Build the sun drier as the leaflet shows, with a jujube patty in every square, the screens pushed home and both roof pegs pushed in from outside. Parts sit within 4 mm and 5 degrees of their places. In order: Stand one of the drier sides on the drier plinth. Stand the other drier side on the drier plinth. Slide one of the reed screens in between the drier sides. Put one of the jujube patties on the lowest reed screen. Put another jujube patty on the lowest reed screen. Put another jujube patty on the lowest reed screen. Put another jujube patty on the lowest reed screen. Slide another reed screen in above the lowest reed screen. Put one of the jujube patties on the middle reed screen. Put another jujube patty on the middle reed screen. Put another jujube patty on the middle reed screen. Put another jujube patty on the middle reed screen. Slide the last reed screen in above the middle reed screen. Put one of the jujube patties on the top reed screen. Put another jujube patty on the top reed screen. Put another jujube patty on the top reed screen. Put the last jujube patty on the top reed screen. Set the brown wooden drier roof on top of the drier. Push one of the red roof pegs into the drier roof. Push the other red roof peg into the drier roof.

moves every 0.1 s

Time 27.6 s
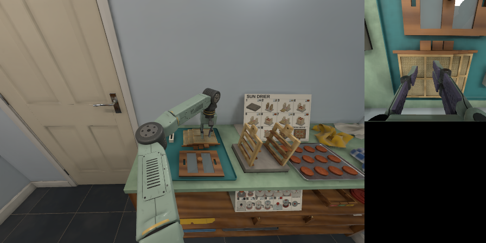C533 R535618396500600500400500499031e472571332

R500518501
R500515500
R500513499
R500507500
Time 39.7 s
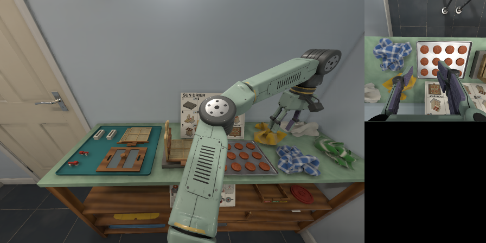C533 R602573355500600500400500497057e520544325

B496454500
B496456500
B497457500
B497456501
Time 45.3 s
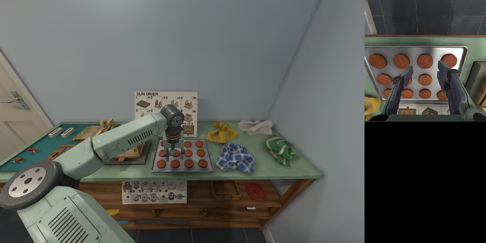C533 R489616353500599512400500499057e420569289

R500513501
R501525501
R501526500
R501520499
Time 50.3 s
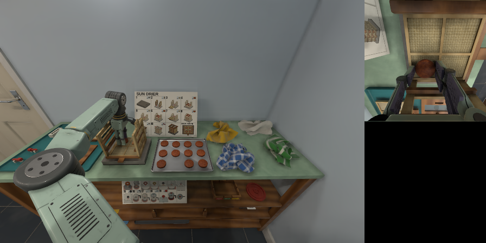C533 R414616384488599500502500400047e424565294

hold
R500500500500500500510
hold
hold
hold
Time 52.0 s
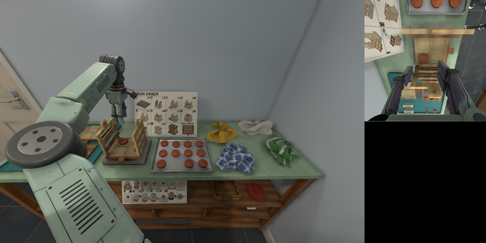C533 R423578382488599500502500400057e432546296

R546475490
R550485489
R548501489
R545518490
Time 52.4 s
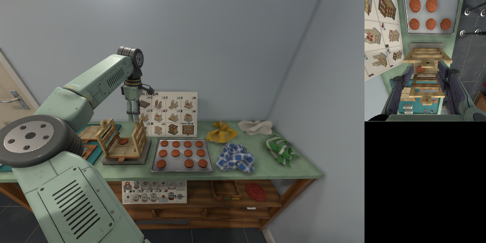C533 R445573377487599500501500400057e433541294

R539533491
R534543492
R528548494
R526549495
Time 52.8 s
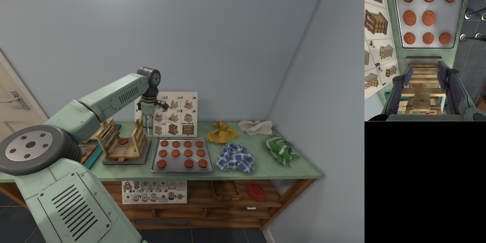C533 R459591374487599500502500400057e430547293

R525549495
R524548494
R523545494
R519537496
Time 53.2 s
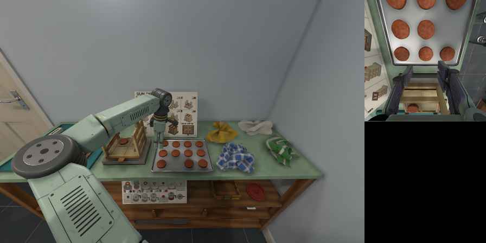C533 R470611371487599500502500400057e428555296

R513524498
R505512498
hold
hold
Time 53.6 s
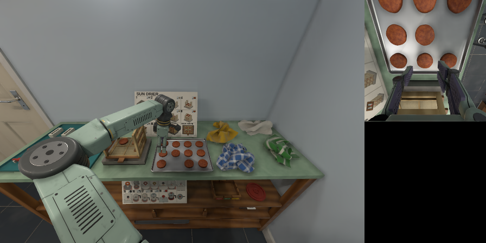C533 R472616371487599500502500400057e428558297

hold
hold
hold
R500500501
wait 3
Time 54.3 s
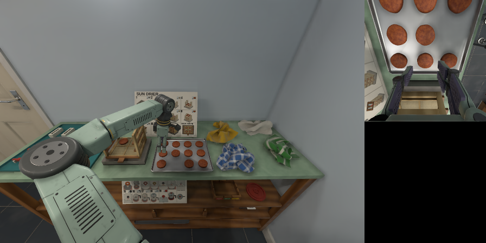C533 R472616371488599500502500400057e428558297

R500513501
R501526501e497516503
R501528501
R500521501
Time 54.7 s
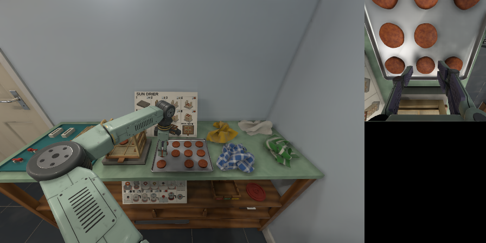C533 R472624371488599500502500400057e427563298

R500512500
hold
hold
hold
R500499500500500500488
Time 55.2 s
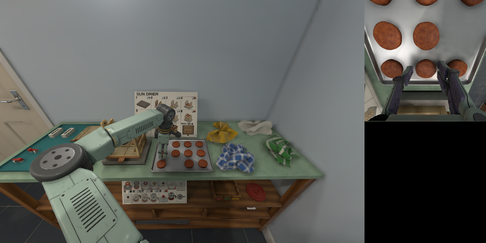C533 R472627372488599500502500400057e427565298

hold
R500500500
hold
hold
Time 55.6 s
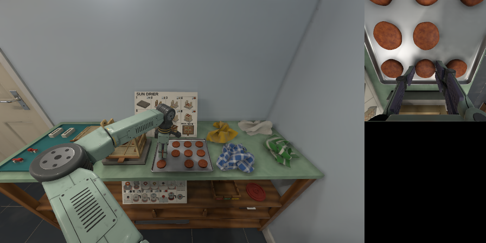C533 R472627372488599500502500400047e427565298

hold
R500493500500500500497
R500479500
R496465499
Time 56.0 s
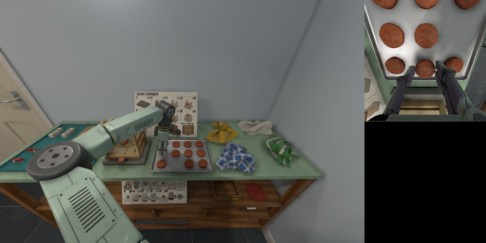C533 R472621371488599500502500400047e427563298

R489454499
R484449499
R482448498
R482449498
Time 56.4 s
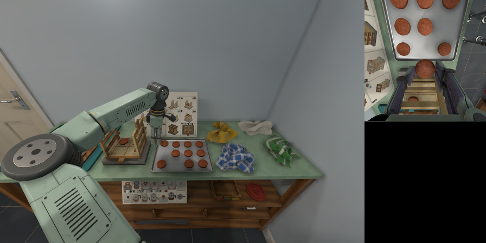C533 R465599371488599500502500400047e427553294

R481448499
R480449499
R480450498
R476452498
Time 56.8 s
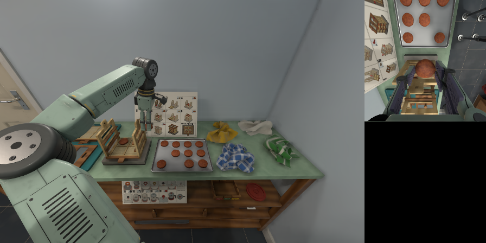C533 R456577370488599500502500400047e430544291

R470458498
R460472497
R452492496
R449511496
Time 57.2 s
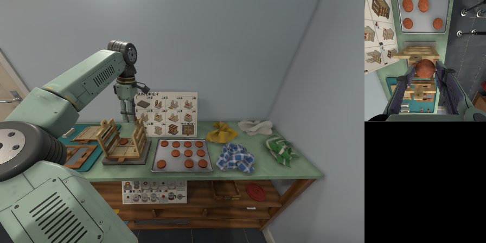C533 R438569368488599500502500400047e429540287

R452523496
R455530496
R456534496
R463537497
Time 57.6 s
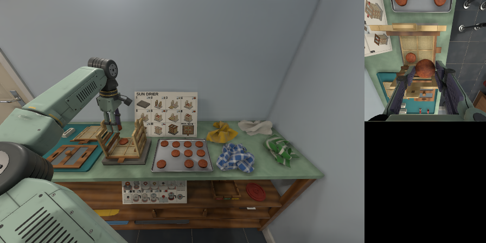C533 R421580367488599499502500400047e423547281

R475540498
R487545499
R495550500
R499551500
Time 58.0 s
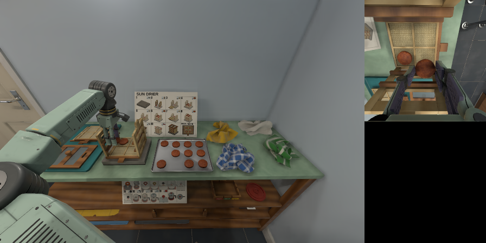C533 R414602366488599499502500400047e418557278

R501544500
R501533500
R500523500
R500513500
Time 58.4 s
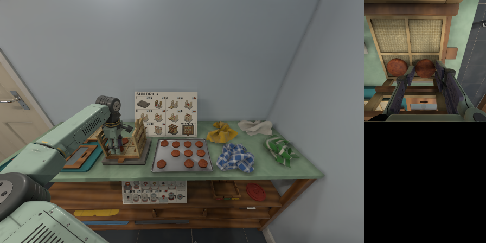C533 R414615366487599500502500400047e416564277

R500505499
hold
hold
hold
R500500501500500500510
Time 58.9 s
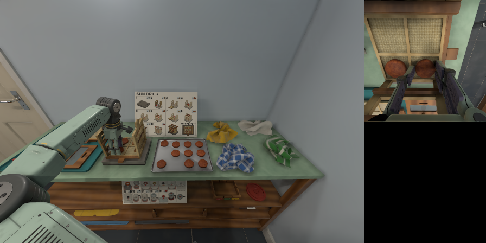C533 R414616366487599500502500400047e415565277

hold
R500500500
hold
R500493500
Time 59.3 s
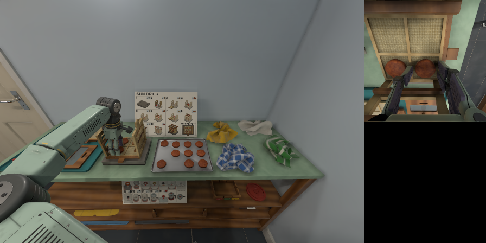C533 R414616366487599500502500400057e415565277

R500481500
R500466500
R500455500
R500448500
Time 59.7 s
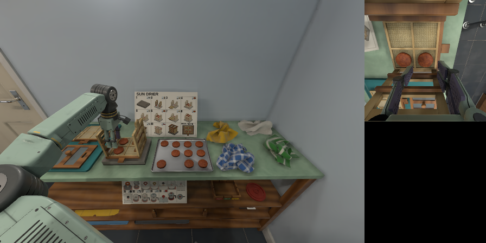C533 R414600366487599500502500400057e417558278

R500449500
R507456499500498500500
R520469496500494500500
R527480494500489500500
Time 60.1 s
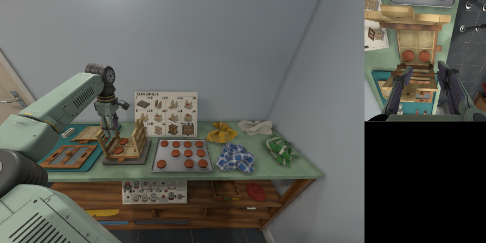C533 R420583365488599499508500400057e421549279

R530485493500485500500
R530488493500483500500
R531488493500481500500
R531488493500481499500
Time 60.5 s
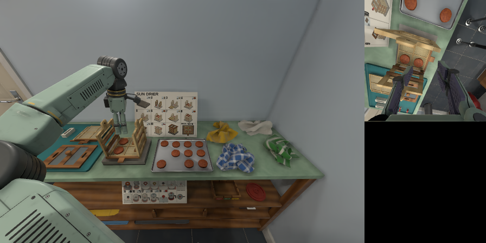C533 R433578362488599497533501406057e424544279

R530490494499482499500
R532493494499481499500
R532499493500481500500
R531505493500481500500
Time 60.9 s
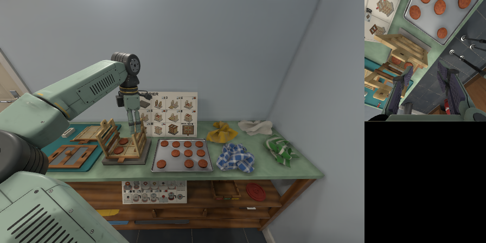C533 R446576359489599493558501419057e426540280

R528512494500481499500
R525520495500481499500
R522524495500482500500
R520527496500481500500
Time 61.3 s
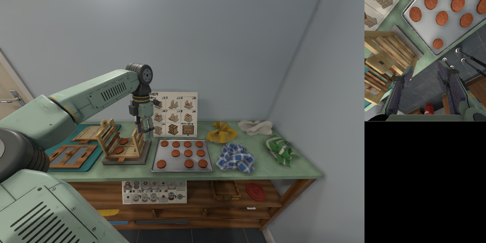C533 R457585357491599491579501438057e427539281

R517528497500481499500
R514529497500482499500
R514530497500482499500e495513504
R514530497500482499500e492523507
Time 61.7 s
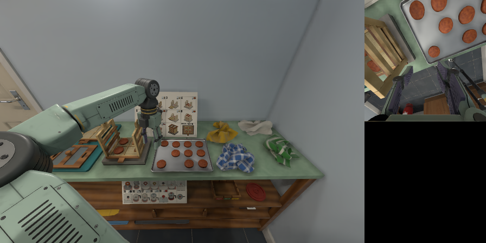C533 R464598356495599489593500463057e426543282

R513530497500482500500e492522506
R513530497500481500500
R514529497500481500500
R513527497500483500500
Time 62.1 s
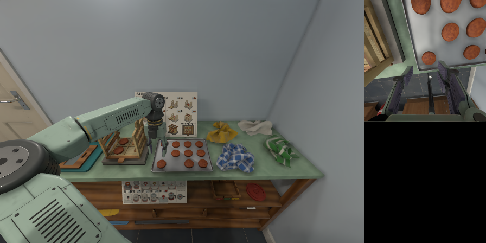C533 R469611355498599488599500490057e424549285

R510523498500486500500
R507516498501490499500
hold
R501501500500499500500
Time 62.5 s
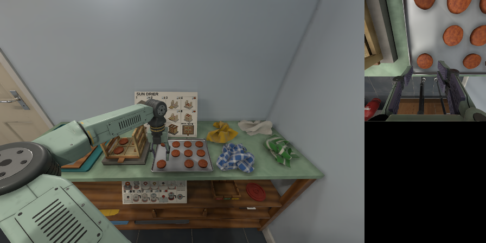C533 R472616354500599488600500501057e423551285

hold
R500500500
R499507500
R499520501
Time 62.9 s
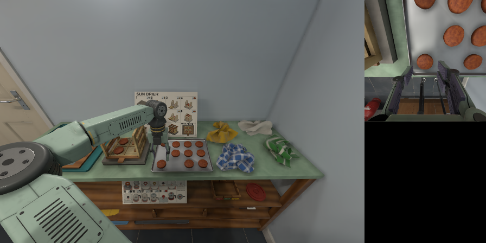C533 R472618354500599488600500502057e423552286

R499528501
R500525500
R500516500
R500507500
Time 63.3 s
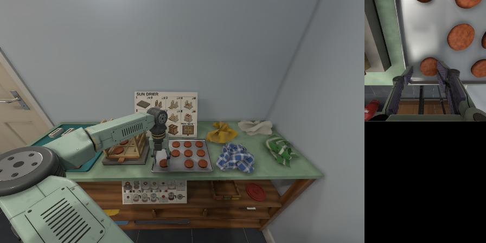C533 R472626355501599488600500501057e422556287

hold
hold
R498493500
R499483500499498501500
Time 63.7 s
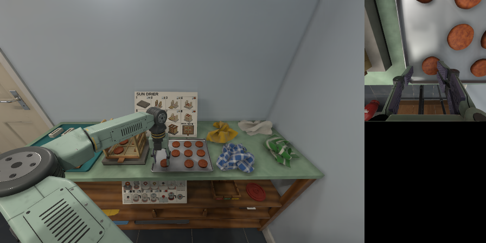C533 R472625354501599488600499501056e422556286

R505481502500493501500
R510489503500488501500
R508504503500488500500
R503515502500491500500
